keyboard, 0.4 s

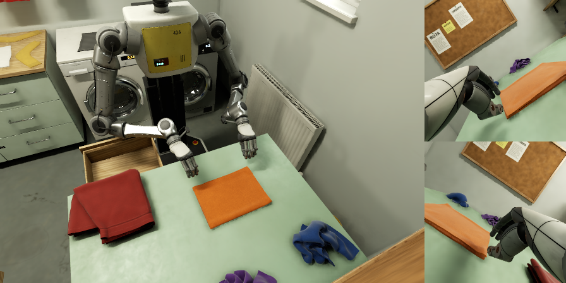R -48 866 577, 33 81 -48, 40 -58 -71, 22, tips 15 31 134, 25 69 136, 6 70 135, -11 71 132. L 201 867 682, 12 81 -57, -24 58 78, 22, tips 15 -32 134, 25 -70 135, 7 -70 135, -11 -70 132. Base. Camera 1748, 3 75 66, 100 -5 0

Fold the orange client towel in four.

R> a1 w1
